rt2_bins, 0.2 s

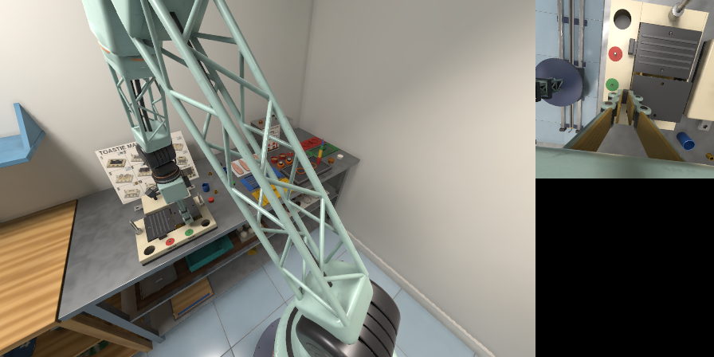R 658 169 99, 0 0 -100, 100 -1 0, 11. Base. Camera 50 161 743, 63 -44 -64, -57 -82 0

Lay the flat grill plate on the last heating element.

0 128 128 125 128 126 128 255 128 128 128
